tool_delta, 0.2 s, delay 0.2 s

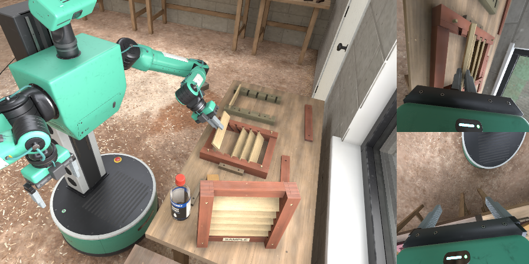R -374 655 466, 0 100 0, 48 0 88, 110. L 119 772 881, 69 70 -16, 66 -71 -26, 8. Base. Camera 859, 2 67 74, 100 -4 0

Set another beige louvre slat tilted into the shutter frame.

R500500500500500500500 L496500525500500500492 B500500500
